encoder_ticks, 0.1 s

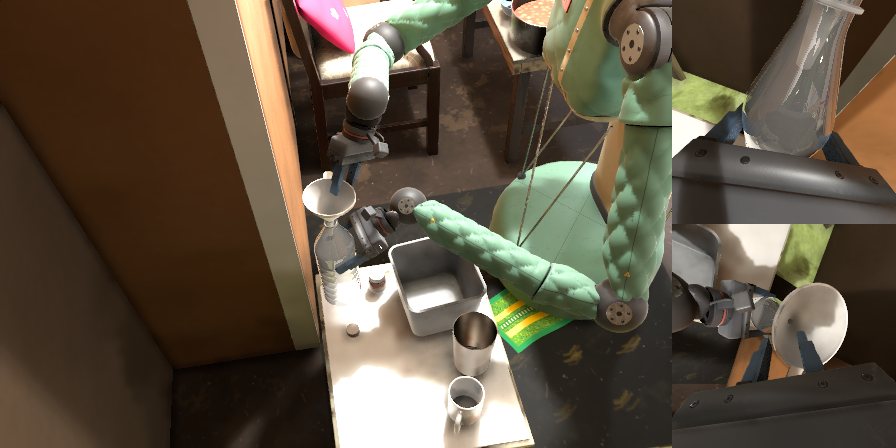R joints 60 4 -63 100 42 -92 129, 733 268 801, 38 32 -87, 69 53 50, 36. L joints 10 36 -28 116 -15 -62 -123, 773 302 614, 90 18 -40, 20 -98 0, 91. Torso joints 491. Camera 754 1245 1866, 0 -64 -77, -99 12 -10
2731,2096,1331,3185,2525,999,3511,36,2165,2461,1730,3373,1881,1348,650,91,491

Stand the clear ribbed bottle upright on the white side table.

2735,2105,1344,3219,2536,970,3522,36,2165,2461,1730,3373,1880,1348,650,89,491
